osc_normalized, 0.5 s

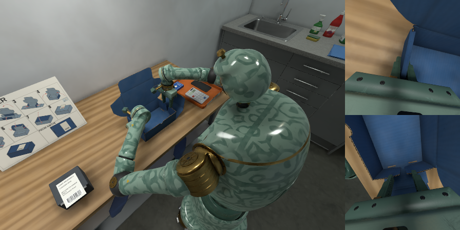R 528 -58 888, 1 0 -100, 100 -2 1, 49. L 556 175 827, 44 0 -90, -3 -100 -1, 11. Base. Camera 30 428 1551, 46 -49 -74, -72 -69 1

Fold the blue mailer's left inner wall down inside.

[0.000, 0.000, 0.000, 0.000, 0.000, 0.000, 0.08, -0.003, -0.001, -0.072, 0.000, 0.000, 0.000, 0.83, 0.000, 0.000, 0.000]
